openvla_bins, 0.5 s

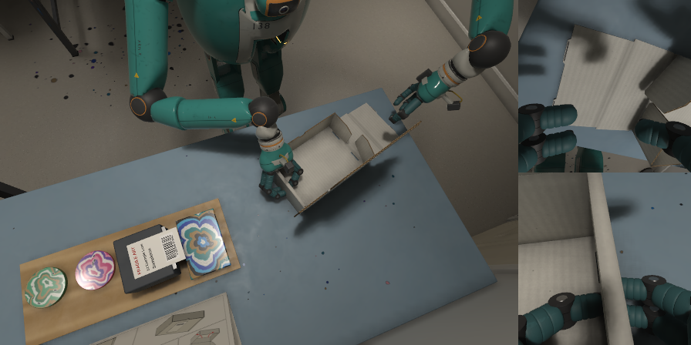R 73 51 758, 27 80 54, -86 45 -24, 5, tips 0 -9 128, 12 13 131, -12 14 131. L 373 -166 769, -42 37 83, -55 62 -56, 44, tips 0 32 132, 12 -28 130, -12 -29 131. Base. Camera 742, 4 -34 -94

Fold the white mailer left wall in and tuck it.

128 128 128 128 128 128 0 128 128 128 128 128 128 128 128 128 135 130 143 111 190 159 89 128 127 128 128 128 128 128 128 128 128 128 128
